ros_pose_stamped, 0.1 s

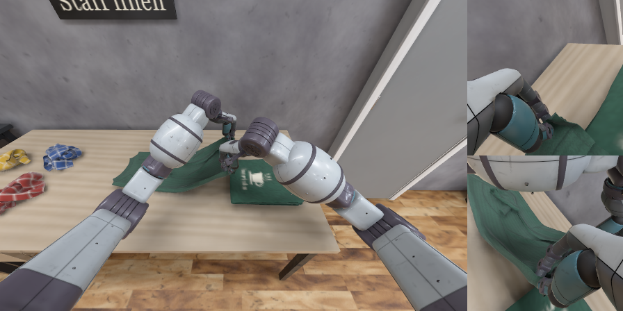R 618 12 982, 0 0 -100, 84 55 0, 0, tips 24 56 150, 35 69 153, 6 66 152. L 830 24 981, 1 -1 -100, -88 47 -1, 0, tips 24 -53 151, 29 -74 156, 6 -70 154. Base. Head 0 43. Camera 197 0 1451, 73 0 -68, 0 -100 0
right_pose: {position: {x: 0.6184, y: 0.0125, z: 0.9821}, orientation: {x: 0.476, y: 0.879, z: 0.001, w: 0.002}}
right_gripper: {position: 0.0000}
right_thumb: {thumb_x: 0.0237, thumb_y: 0.0558, thumb_z: 0.1496}
right_index: {index_x: 0.0354, index_y: 0.0695, index_z: 0.1534}
right_middle: {middle_x: 0.0059, middle_y: 0.0663, middle_z: 0.1521}
left_pose: {position: {x: 0.8300, y: 0.0243, z: 0.9813}, orientation: {x: -0.516, y: 0.857, z: -0.005, w: 0.000}}
left_gripper: {position: 0.0000}
left_thumb: {thumb_x: 0.0242, thumb_y: -0.0534, thumb_z: 0.1505}
left_index: {index_x: 0.0287, index_y: -0.0740, index_z: 0.1555}
left_middle: {middle_x: 0.0061, middle_y: -0.0703, middle_z: 0.1543}
base: {forward: 0.0000, left: 0.0000, turn_left: 0.000}
head: {pan: 0.000, tilt: 0.750}

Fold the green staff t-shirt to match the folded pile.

right_pose: {position: {x: 0.6122, y: -0.0098, z: 0.9855}, orientation: {x: 0.476, y: 0.879, z: -0.001, w: 0.000}}
right_thumb: {thumb_x: 0.0259, thumb_y: 0.0819, thumb_z: 0.1365}
right_index: {index_x: 0.0294, index_y: 0.0482, index_z: 0.1436}
right_middle: {middle_x: 0.0065, middle_y: 0.0586, middle_z: 0.1481}
left_pose: {position: {x: 0.8235, y: 0.0006, z: 0.9848}, orientation: {x: -0.515, y: 0.857, z: -0.005, w: 0.000}}
left_thumb: {thumb_x: 0.0264, thumb_y: -0.0834, thumb_z: 0.1352}
left_index: {index_x: 0.0288, index_y: -0.0463, index_z: 0.1433}
left_middle: {middle_x: 0.0069, middle_y: -0.0584, middle_z: 0.1480}
base: {forward: -0.0001, left: 0.0000, turn_left: 0.000}
head: {pan: 0.000, tilt: 0.749}
